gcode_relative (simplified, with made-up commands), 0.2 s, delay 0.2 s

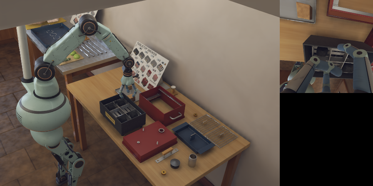R 452 -196 158, -5 -4 -100, -37 -93 6, 61, tips 0 28 102, 37 21 147, -39 22 147. Base. Camera -436 -1523 1301, 49 65 -58, 81 -59 2

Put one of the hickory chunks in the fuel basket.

G91 G1 X35.2 Y38.7 Z-12.8 A0.9 B-0.9 C7.2 S61.2
